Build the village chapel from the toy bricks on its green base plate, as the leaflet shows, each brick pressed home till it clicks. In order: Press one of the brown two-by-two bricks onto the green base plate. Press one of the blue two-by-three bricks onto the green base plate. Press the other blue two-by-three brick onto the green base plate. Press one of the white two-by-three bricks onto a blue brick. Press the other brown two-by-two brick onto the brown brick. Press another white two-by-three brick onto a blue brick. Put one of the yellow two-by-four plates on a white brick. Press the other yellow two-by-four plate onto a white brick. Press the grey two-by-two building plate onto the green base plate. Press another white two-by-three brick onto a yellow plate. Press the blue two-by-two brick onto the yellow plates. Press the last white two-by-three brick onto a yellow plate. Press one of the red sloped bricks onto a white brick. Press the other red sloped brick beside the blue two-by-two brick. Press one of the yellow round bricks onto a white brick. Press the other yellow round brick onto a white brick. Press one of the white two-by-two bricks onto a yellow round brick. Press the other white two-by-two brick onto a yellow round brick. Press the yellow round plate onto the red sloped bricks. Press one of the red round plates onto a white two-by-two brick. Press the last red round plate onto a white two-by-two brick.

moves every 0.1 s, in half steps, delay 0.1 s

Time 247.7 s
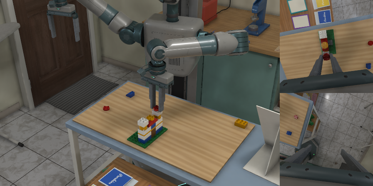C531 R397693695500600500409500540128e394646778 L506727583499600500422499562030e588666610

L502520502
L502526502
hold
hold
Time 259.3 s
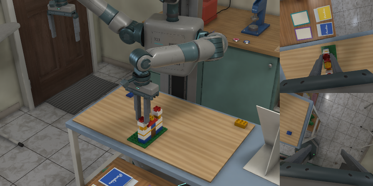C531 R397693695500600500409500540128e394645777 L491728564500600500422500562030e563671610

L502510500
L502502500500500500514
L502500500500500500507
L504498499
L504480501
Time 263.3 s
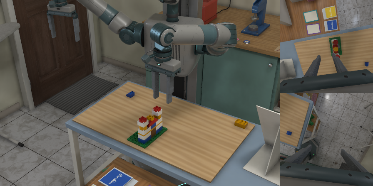C531 R397693695500600500409500540128e394646778 L511703563500600500422500562050e576659613

hold
L504500501
hold
hold
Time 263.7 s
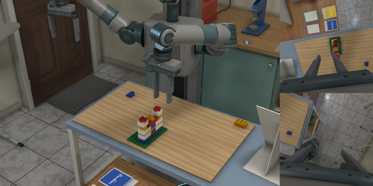C531 R397693695500600500409500540128e394646778 L511703563500600500422500562050e576659613

hold
hold
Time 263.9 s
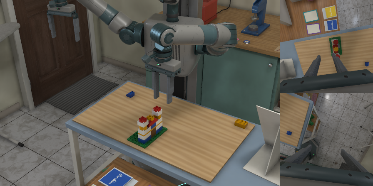C531 R397693695500600500409500540128e394646778 L511703563500600500422500562050e576659613

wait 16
L504498501
done
